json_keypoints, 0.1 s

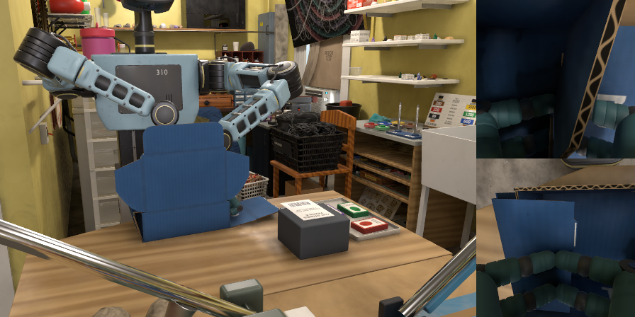R 436 -64 946, 6 -21 -98, -1 98 -22, 0, tips 19 -7 108, 19 6 108, -19 6 109, -19 -7 109. L 437 105 871, 0 1 -100, -3 100 1, 0, tips 18 7 105, 19 -5 105, -19 -5 105, -19 7 105. Base. Camera 1385 -194 1290, -91 34 -24, 35 94 -1
{"right": {"points": [429.4, -38.3, 1063.2, 436.2, -73.8, 948.3, 436.0, -54.3, 944.0], "thumb": [18.6, -6.8, 108.4], "index": [18.6, 6.3, 108.4], "middle": [-18.6, 6.3, 108.9], "ring": [-18.6, -7.0, 108.9]}, "left": {"points": [436.7, 103.5, 991.1, 437.0, 115.3, 871.3, 437.6, 95.3, 871.0], "thumb": [18.5, 6.8, 105.2], "index": [18.6, -5.0, 105.1], "middle": [-18.6, -5.5, 105.3], "ring": [-18.6, 6.5, 105.4]}, "base": [0.0, 0.0, 0.000]}

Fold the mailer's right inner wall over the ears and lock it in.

{"right": {"points": [430.2, -49.1, 1067.7, 437.7, -95.6, 953.4, 437.1, -37.0, 944.8], "thumb": [18.6, -33.1, 120.1], "index": [18.6, 33.4, 120.5], "middle": [-18.6, 33.0, 120.1], "ring": [-18.6, -33.2, 120.1]}, "left": {"points": [434.1, 104.9, 980.6, 434.1, 117.1, 860.8, 434.6, 97.1, 860.5], "thumb": [18.7, -5.4, 95.7], "index": [18.6, 12.4, 88.9], "middle": [-18.6, 12.3, 88.9], "ring": [-18.6, -12.2, 88.1]}, "base": [0.0, 0.1, 0.000]}
